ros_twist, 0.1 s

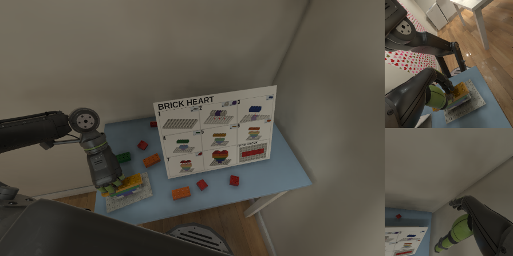R 585 -109 550, -1 0 -100, 100 0 -1, 96, tips 15 -12 123, 21 106 124, 4 106 125, -13 107 122, -28 104 102. L 208 315 104, 1 0 -100, 80 60 0, 3, tips 15 -38 123, 23 -56 124, 6 -55 124, -10 -40 66, -21 -39 59. Base. Camera 94 21 650, 58 15 -80, 25 -97 0

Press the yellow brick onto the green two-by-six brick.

right_twist: {linear: {x: 0.000, y: 0.000, z: 0.000}, angular: {x: 0.00, y: 0.00, z: 0.00}}
right_gripper: {position: 0.096}
right_thumb: {thumb_x: 0.000, thumb_y: 0.000, thumb_z: 0.000}
right_index: {index_x: 0.000, index_y: 0.000, index_z: 0.000}
right_middle: {middle_x: 0.000, middle_y: 0.000, middle_z: 0.000}
right_ring: {ring_x: 0.000, ring_y: 0.000, ring_z: 0.000}
right_little: {little_x: 0.000, little_y: 0.000, little_z: 0.000}
left_twist: {linear: {x: 0.000, y: 0.000, z: 0.000}, angular: {x: 0.00, y: 0.00, z: 0.00}}
left_gripper: {position: 0.000}
left_thumb: {thumb_x: -0.002, thumb_y: 0.092, thumb_z: 0.024}
left_index: {index_x: 0.011, index_y: -0.044, index_z: 0.003}
left_middle: {middle_x: 0.003, middle_y: -0.038, middle_z: 0.020}
left_ring: {ring_x: 0.000, ring_y: 0.001, ring_z: 0.046}
left_little: {little_x: 0.000, little_y: 0.003, little_z: 0.032}
cmd_vel: {linear: {x: 0.000, y: 0.000}, angular: {z: 0.00}}
